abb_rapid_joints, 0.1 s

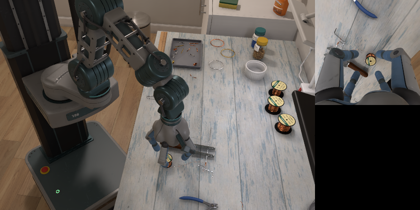R joints -22 10 11 118 -4 50 164, 536 142 68, 0 4 -100, -86 -50 -2, 73, tips 0 -46 157, 45 0 157, 0 46 158, -46 0 157. Torso joints 472. Camera 980 -258 869, -56 44 -71, 61 79 1
MoveAbsJ [-21.7,10.3,11.4,118.3,-3.5,49.9,163.9], vmax, fine, tool0;
g_MoveTo 72.5;
Set_thumb [0.0,-45.9,157.4];
Set_index [45.4,0.0,157.4];
Set_middle [0.0,45.7,157.6];
Set_ring [-45.7,0.0,157.2];
Set_torso [472.4];

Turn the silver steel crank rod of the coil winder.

MoveAbsJ [-17.6,8.4,15.6,111.0,-14.0,53.2,151.7], vmax, fine, tool0;
g_MoveTo 73.6;
Set_thumb [0.0,-46.3,157.3];
Set_index [46.2,0.0,157.3];
Set_middle [0.0,46.5,157.5];
Set_ring [-46.5,0.0,157.1];
